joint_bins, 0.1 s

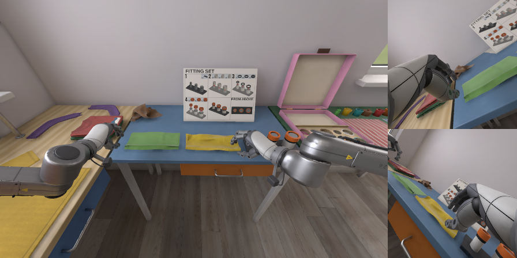R joints 38 80 -42 137 -163 34 -108, 544 -173 844, 52 36 -78, 68 38 63, 30, tips 15 27 134, 25 73 136, 7 74 135, -11 43 71. L joints 74 91 -109 138 -20 -60 120, 577 313 857, 57 0 -82, -82 0 -57, 26, tips 15 -30 134, 25 -71 135, 7 -72 135, -11 -44 72. Torso joints 544. Base. Head 0 38. Camera 140 0 1255, 79 0 -62, 0 -100 0

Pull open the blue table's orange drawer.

100 114 153 130 128 129 114 73 128 128 128 128 128 128 128 128 128 128 128 128 128 128 128 128 128 128 128 62 128 128 128 128 128 128 128 128 128 128 128 128 128 128 128 128 128 128
